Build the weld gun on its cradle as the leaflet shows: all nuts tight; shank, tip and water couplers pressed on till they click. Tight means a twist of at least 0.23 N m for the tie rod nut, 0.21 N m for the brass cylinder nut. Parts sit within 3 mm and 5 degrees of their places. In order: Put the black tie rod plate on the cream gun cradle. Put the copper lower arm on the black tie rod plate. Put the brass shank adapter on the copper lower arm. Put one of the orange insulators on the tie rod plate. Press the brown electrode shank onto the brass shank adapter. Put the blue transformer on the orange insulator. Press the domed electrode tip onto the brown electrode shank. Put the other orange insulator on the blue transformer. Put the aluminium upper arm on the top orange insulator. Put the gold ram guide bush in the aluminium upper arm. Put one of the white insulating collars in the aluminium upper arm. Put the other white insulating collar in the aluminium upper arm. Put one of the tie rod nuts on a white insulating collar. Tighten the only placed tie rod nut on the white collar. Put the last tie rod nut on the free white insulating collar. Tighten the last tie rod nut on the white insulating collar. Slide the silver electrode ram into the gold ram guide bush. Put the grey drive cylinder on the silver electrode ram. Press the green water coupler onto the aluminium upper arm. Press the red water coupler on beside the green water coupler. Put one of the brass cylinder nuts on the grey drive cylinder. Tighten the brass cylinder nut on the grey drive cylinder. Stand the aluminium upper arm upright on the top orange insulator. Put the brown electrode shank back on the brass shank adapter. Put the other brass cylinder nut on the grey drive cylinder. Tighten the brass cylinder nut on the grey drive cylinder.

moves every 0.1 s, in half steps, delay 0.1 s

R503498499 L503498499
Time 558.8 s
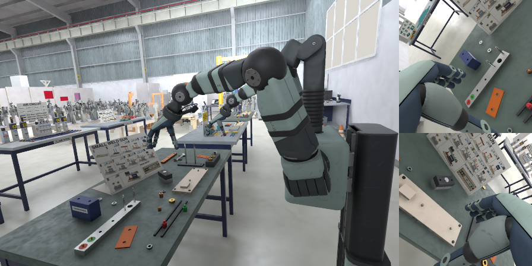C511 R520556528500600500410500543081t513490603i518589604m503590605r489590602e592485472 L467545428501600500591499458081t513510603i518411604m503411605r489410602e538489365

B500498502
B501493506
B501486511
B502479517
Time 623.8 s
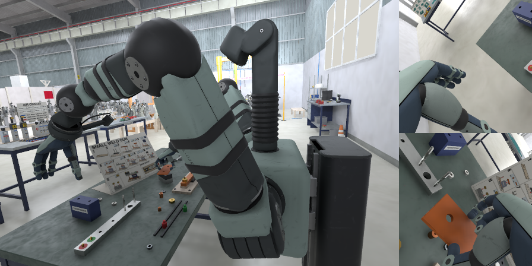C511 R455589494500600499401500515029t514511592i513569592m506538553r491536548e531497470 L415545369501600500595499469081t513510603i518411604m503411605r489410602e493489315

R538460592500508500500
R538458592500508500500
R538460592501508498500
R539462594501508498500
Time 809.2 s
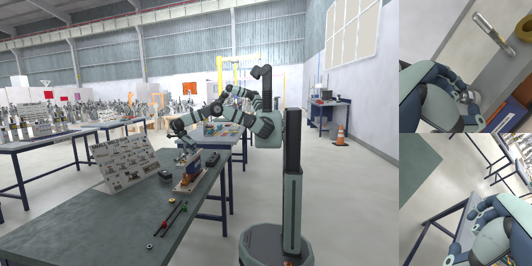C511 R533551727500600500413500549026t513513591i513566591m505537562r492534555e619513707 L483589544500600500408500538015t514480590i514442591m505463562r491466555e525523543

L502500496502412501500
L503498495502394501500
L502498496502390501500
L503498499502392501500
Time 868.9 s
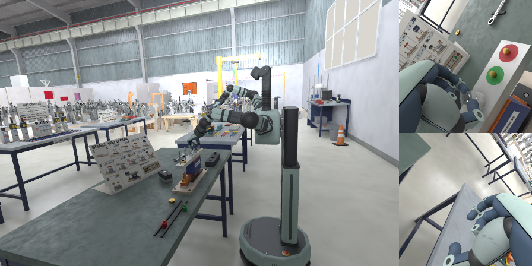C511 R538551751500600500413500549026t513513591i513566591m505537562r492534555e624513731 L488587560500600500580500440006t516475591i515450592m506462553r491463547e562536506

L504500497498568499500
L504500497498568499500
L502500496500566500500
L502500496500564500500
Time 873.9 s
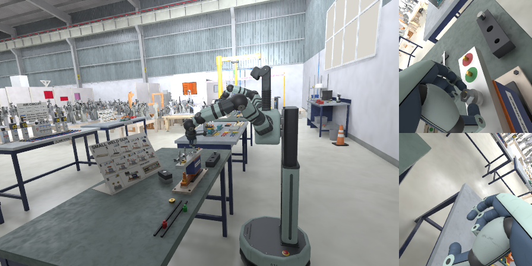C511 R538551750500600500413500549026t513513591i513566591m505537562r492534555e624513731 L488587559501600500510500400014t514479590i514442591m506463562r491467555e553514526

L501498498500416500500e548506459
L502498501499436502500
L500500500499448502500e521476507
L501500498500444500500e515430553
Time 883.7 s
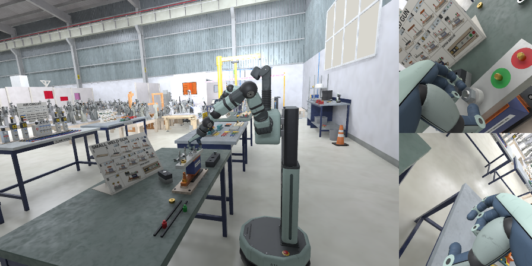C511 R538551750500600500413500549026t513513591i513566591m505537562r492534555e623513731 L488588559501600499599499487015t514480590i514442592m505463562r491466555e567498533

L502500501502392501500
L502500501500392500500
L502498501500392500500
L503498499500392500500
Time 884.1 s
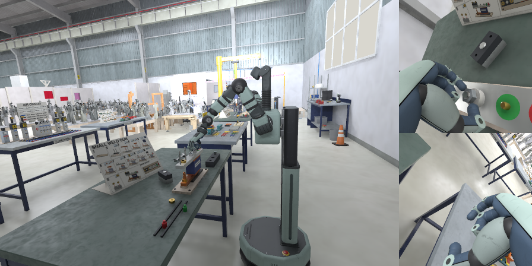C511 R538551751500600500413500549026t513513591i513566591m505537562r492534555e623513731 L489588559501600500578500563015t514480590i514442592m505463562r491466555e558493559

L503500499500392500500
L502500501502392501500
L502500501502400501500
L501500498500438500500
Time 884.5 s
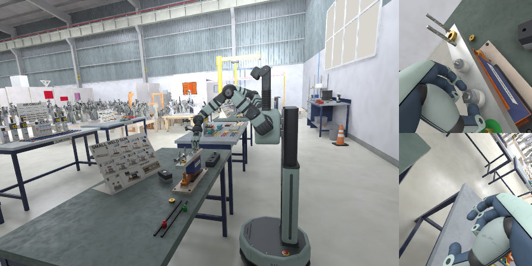C511 R538551751500600500413500549026t513513591i513566591m505537562r492534555e624513731 L489588560500600500507500600015t514480590i514442592m505463562r491466555e546502576

L501500498500480500500
L505500496
L506498497500500500500
hold
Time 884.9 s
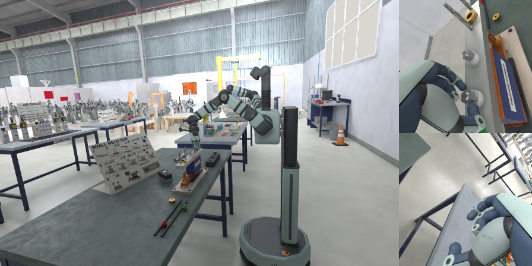C511 R538551751500600500413500549026t513513591i513566591m505537562r492534555e624513731 L489588560500600500479500598015t514480590i514442592m505463562r491466555e542507580

hold
L499502497
hold
Lt500497500i500504500
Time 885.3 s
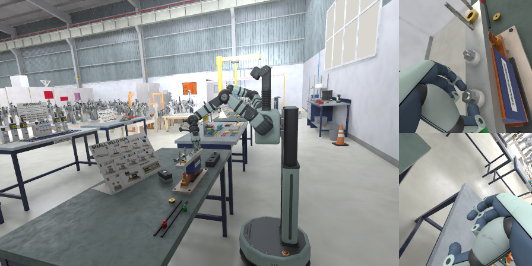C511 R538551751500600500413500549026t513513591i513566591m505537562r492534555e624513731 L489588560500600500479500598015t514480590i514442592m505463562r491466555e542507581

L502500496t501495500i501505500
L502502496i501505500
L501502498500502500500i501505500
Lt500498500i500505500
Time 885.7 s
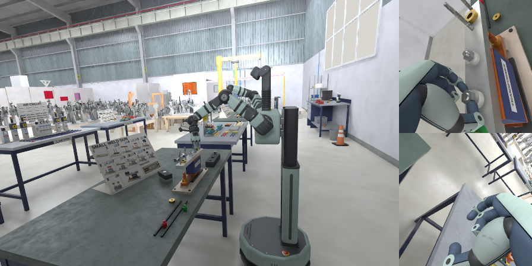C511 R538551751500600500413500549026t513513591i513566591m505537562r492534555e624513731 L489588560500600500479500598009t515476590i515446592m505463562r491466555e542508581

Lt500502500i500501500
Lt500498498i501505497m500500499r500500499
Lt501492496i502509494m500500497r500500497
Lt501489495i502512493
Li502511494m500500497r500500498
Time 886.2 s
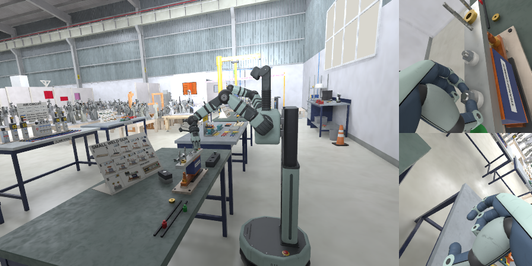C511 R538551751500600500413500549026t513513591i513566591m505537562r492534555e624513731 L489588560500600500480500598006t515474589i515449591m505463560r492466554e542507581

Lt501489496i502513494m500500497r500500498
Lr500500498
L504500497500508500500m500500497r500500498
L503500499500520500500t501489495r500500498
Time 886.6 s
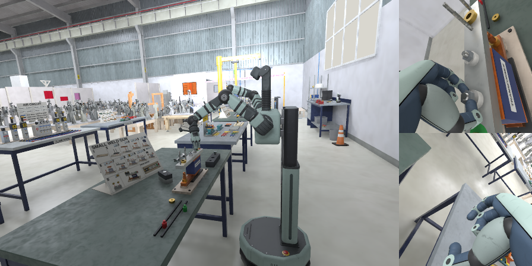C511 R538551751500600500413500549026t513513591i513566591m505537562r492534555e624513731 L489588560500600500480500598005t514474590i515450592m505463557r492466551e542507581

L503500499500534500500
L504500497500548500500m500500498r500499498
L504500497500562500500
L502500496500576500500
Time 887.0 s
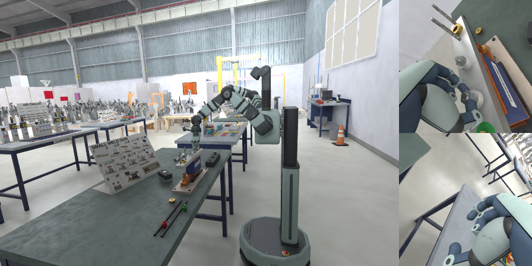C511 R538551751500600500413500549026t513513591i513566591m505537562r492534555e624513731 L488588560500600500510500599005t514474590i515450592m505463554r491466549e546503577

L503500495500584500500m500499499r500499499
L503498495500584500500
L503498495500584500500
L503498495500584500500
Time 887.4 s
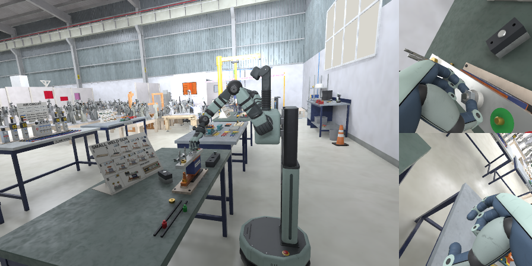C511 R538551751500600500413500549026t513513591i513566591m505537562r492534555e624513731 L488588560501600500566500575006t515474590i515450592m505462553r491465548e554495566

L505498496499586502500
L505498496499586502500e534510398
L503498495500586500500
L503498495500584500500
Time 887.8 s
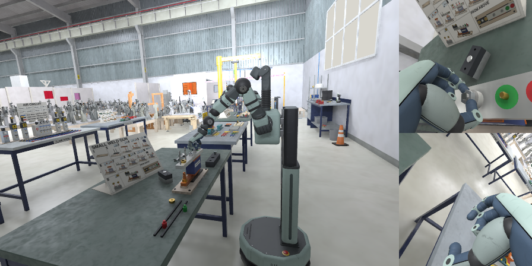C511 R538551751500600500413500549026t513513591i513566591m505537562r492534555e624513731 L488588560501600500598500520005t515474590i515450592m505462553r491465548e563494546

L503498495499586502500
L502498496499586502500
L502498496500586500500
L502498496500586500500
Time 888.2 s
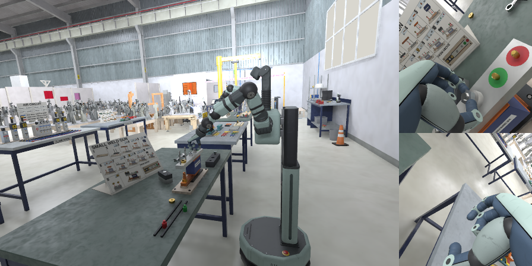C511 R538551750500600500413500549026t513513591i513566591m505537562r492534555e624513731 L488588560500600500591499458005t515474590i515450592m505462553r491465548e567500530

L503498495499586502500
L503498495499586502500
L502498496500584500500
L502498496500586500500
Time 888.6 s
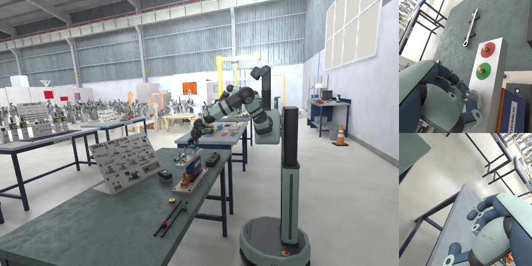C511 R538551751500600500413500549026t513513591i513566591m505537562r492534555e624513731 L488588560500600500547500412005t515474590i515450592m505462553r491465548e562506526

L502498496500586500500
L502498496498586499500
L502498496498586499500
L502498496498586499500
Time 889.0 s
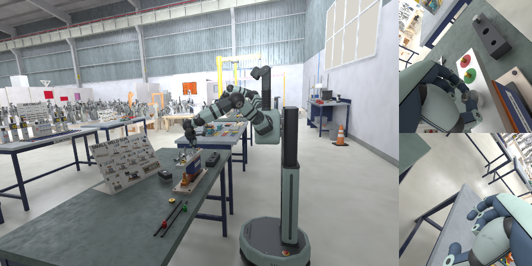C511 R538551751500600500413500549026t513513591i513566591m505537562r492534555e624513731 L488588560500600500485500401005t515474590i515450592m505462553r491465548e550512531

L502498496500586500500
L504498497500586500500
L504498497497586501500
L502498496497584501500
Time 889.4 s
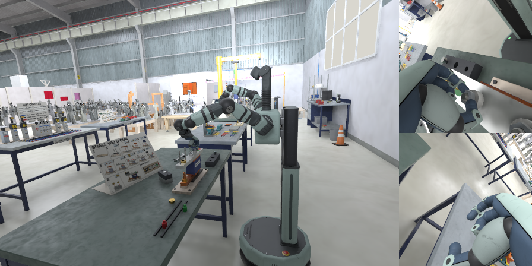C511 R538551750500600500413500549026t513513591i513566591m505537562r492534555e624513731 L488588561500600500429500430005t514474590i515450592m505462553r491465548e539520540

L503498499498584499500e467524555
L503500499498586499500
L503498499498586499500
L503498499498586499500
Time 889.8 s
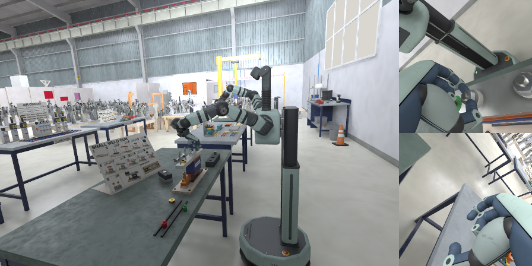C511 R538551750500600500413500549026t513513591i513566591m505537562r492534555e624513731 L488588561500600500401500487005t514474590i515450592m505462553r491465548e533523551

L503498499498574499500e490498558
L503498499498554499500
L503498499498534499500
hold
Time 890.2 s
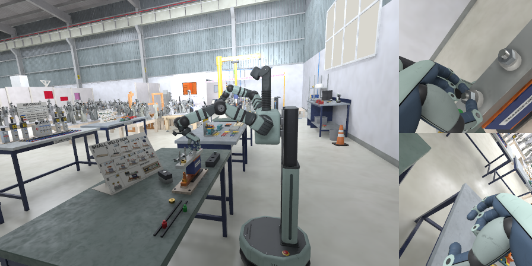C511 R538551751500600500413500549026t513513591i513566591m505537562r492534555e624513731 L488589561500600500406500534005t515474590i515450592m505462553r491465548e531523562

hold
L503498499500500500500
hold
Lt501494498i501507497
Lt499500500i500501500
L501498498500498500500t500501500i500499500
hold
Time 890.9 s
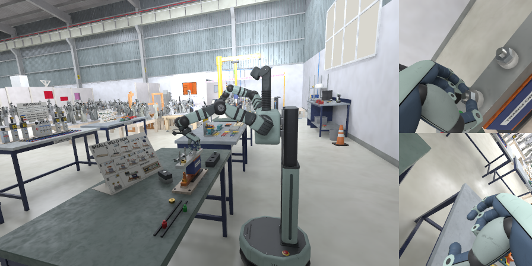C511 R538551750500600500413500549026t513513591i513566591m505537562r492534555e624513731 L488588561501600500407500538006t514474591i515449593m505462553r491465548e531523563

L503500499t500501499i500500499
L503500499499498502500t500502500i500500499
L503500499499474502500t500506500i500495499
L503500499500434500500i500493499m500501504r500501504
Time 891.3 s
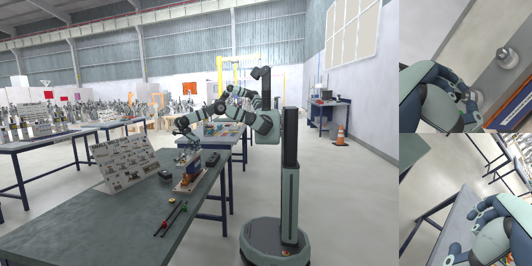C511 R538551751500600500413500549026t513513591i513566591m505537562r492534555e624513731 L488588561500600500407500536009t514476590i515447592m505462553r491465548e531523563

L502500496502404501500t500502500i499494499m500500505
L502500496502396501500i499498500m500500505r500501505
L502498496502396501500i500501500m500500505r500501504
L504498497502394501500m500501504
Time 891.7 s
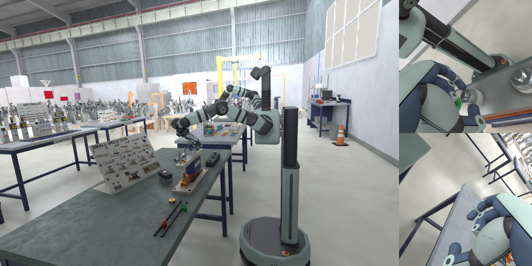C511 R538551751500600500413500549026t513513591i513566591m505537562r492534555e624513731 L488589561500600500403500475016t514480590i514441591m505463558r492466552e533523551

L504498497502394501500i500501500r500500502
L503498499502396501500
L501498498502396501500m500500501
L501498498502396501500e566470442
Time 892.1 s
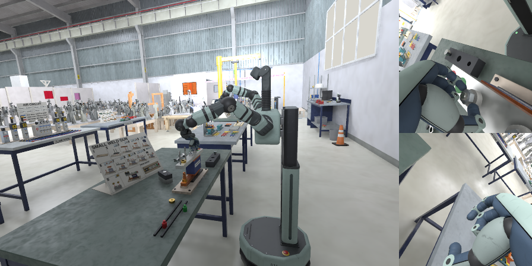C511 R538551750500600500413500549026t513513591i513566591m505537562r492534555e624513731 L488588560500600500451500413014t514480590i514442591m505464562r492466555e543517537

L503498499502394501500
L504498497500396500500
L502496496500396500500
L501496498502394501500
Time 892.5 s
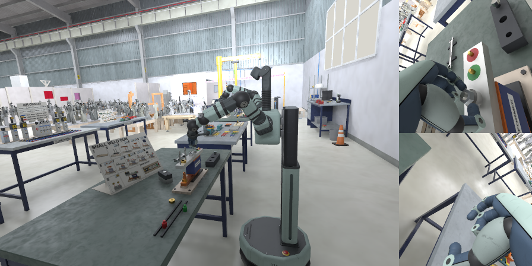C511 R538550750500600500413500549026t513513591i513566591m505537562r492534555e624513731 L488588560501600500528499404014t514479590i514442591m505464562r492466555e558510525

L501498498502394501500
L503498499500396500500e521454538
L503498499500394500500
L502498501500394500500
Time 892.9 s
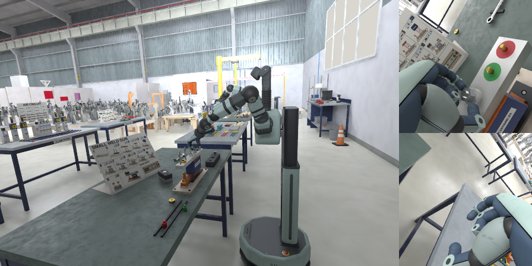C511 R538550750500600500413500549026t513513591i513566591m505537562r492534555e623513731 L488588559501600500588499453014t514479590i514442591m505464562r492466555e567503526

L502498501500394500500
L502500501500394500500
L502500501499396502500
L502498501499394502500
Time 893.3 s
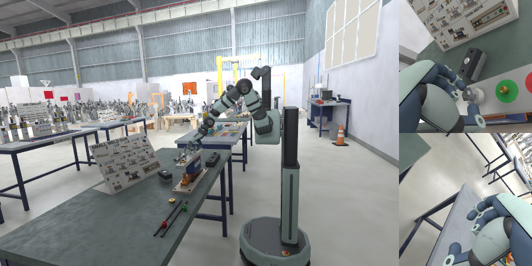C511 R538551751500600500413500549026t513513591i513566591m505537562r492534555e623513731 L489588559501600500595499530014t514479590i514442591m505464562r492466555e562494546

L502498501502392501500
L502500501502394501500
L501500498500394500500
L501500498500394500500
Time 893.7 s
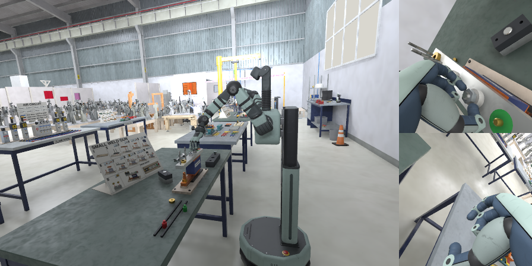C511 R538551751500600500413500549026t513513591i513566591m505537562r492534555e624513731 L489588560500600500545500590014t514479590i514442591m505464562r492466555e552497569

L502500501502418501500
L502500501502462501500
L504500497500492500500
hold
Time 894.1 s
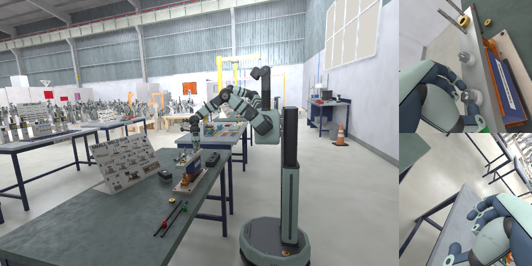C511 R538551751500600500413500549026t513513591i513566591m505537562r492534555e624513731 L488588560500600500489500599014t514479590i514442591m505464562r492466555e543505579

hold
hold
L499500497
L498500495
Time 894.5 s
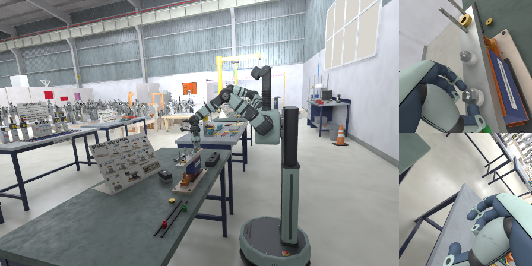C511 R538551751500600500413500549026t513513591i513566591m505537562r492534555e624513731 L489588560500600500489500599014t514479590i514442591m505464562r492466555e543506579

hold
hold
L504500497
hold
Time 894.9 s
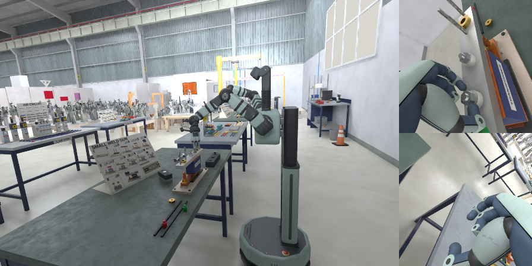C511 R538551751500600500413500549026t513513591i513566591m505537562r492534555e624513731 L488588560500600500489500599014t514479590i514442591m505464562r492466555e543506579

Lt500499500i500502500
L503500499500498500500t500495500i500505500
hold
L503500499i500505500
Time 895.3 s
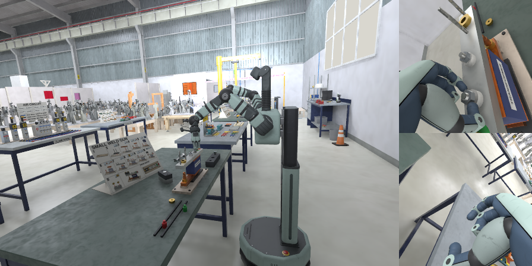C511 R538551751500600500413500549026t513513591i513566591m505537562r492534555e624513731 L489588560500600500488500599010t514477590i514445592m505464562r492466555e543506579

Li500505500
Lt500498500i500503500
Lt500501500i500502499
Lt501496497i501506496m500500498r500500499
Lt501491495i502511494m500500497r500500497
Lt501489495i502512494
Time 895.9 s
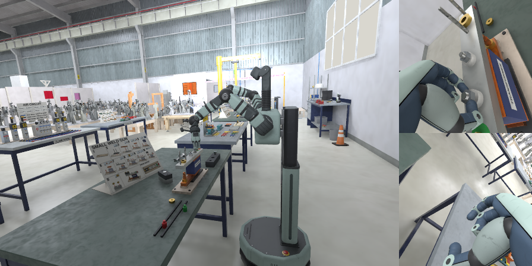C511 R538551751500600500413500549026t513513591i513566591m505537562r492534555e624513731 L489589560500600500488500599006t514474590i515449591m505464561r492466555e543506579

Lt501488495i502512494m500500497r500500498
Lr500500498
L503500499500502500500m500500497r500500498
L503500499500512500500r500500498
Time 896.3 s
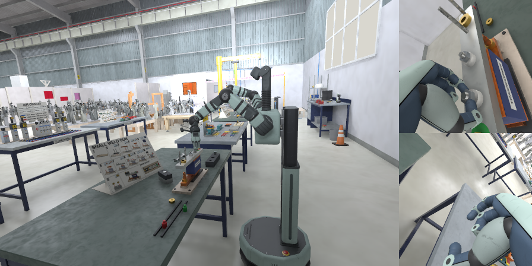C511 R538551751500600500413500549026t513513591i513566591m505537562r492534555e624513731 L489589560500600500488500599005t514474590i515449591m505464558r492466551e543506579

L504500497500526500500
L502500496500542500500m500500498r500499498
L502500496500556500500
L502500496500570500500
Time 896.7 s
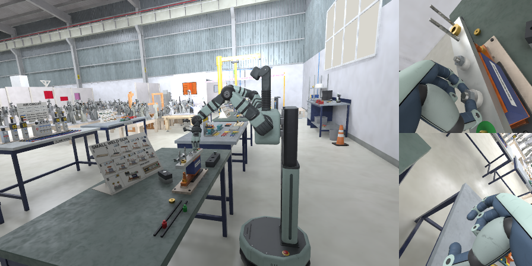C511 R538551751500600500413500549026t513513591i513566591m505537562r492534555e624513731 L489589560500600500512500599004t514473590i515450591m505464555r492465549e546502576

L502498496500580500500t502489495m500499498r500499498
L503498495500582500500
L502498496500582500500
L502498496500582500500e535490415
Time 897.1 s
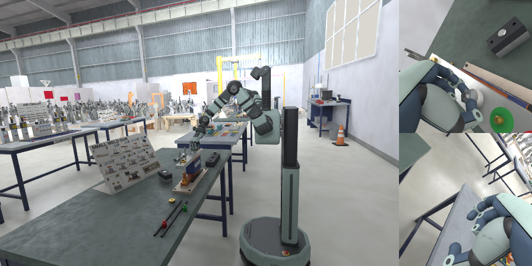C511 R538551751500600500413500549026t513513591i513566591m505537562r492534555e624513731 L489589560501600499566500575005t515473590i515450591m505463553r492464547e554495566

L502498496502584501500
L502498496502584501500
L502498496500584500500
L502498496500584500500
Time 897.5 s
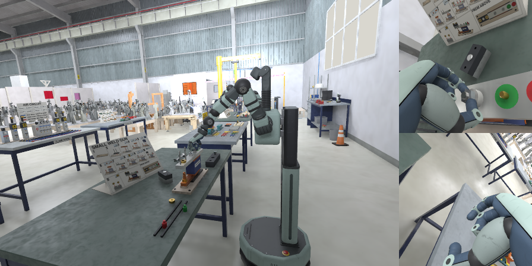C511 R538551750500600500413500549026t513513591i513566591m505537562r492534555e624513731 L488589559501600500598499522005t515473590i515449591m505463553r492464547e562494546

L502498496500584500500
L502498496499582502500
L502498496500584500500
L502498496500584500500
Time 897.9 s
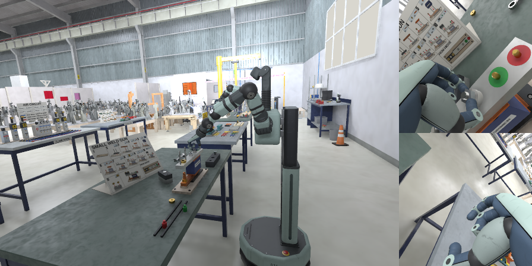C511 R538551750500600500413500549026t513513591i513566591m505537562r492534555e624513731 L488589560500600499592500461005t515473590i515449591m505463553r492464547e567501529

L502498496500584500500
L502498496500584500500
L502498496500584500500
L503498495498584499500
